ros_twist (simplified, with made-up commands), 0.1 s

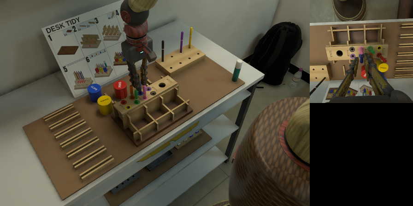R 598 -60 938, 0 0 -100, 37 93 0, 19. Base. Camera 182 521 1604, 35 -58 -74, -86 -51 -1

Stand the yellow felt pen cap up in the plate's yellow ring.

twist: {linear: {x: -0.001, y: -0.045, z: 0.141}, angular: {x: 0.00, y: 0.00, z: 0.00}}
gripper: {position: 0.019}
cmd_vel: {linear: {x: 0.000, y: 0.000}, angular: {z: 0.00}}
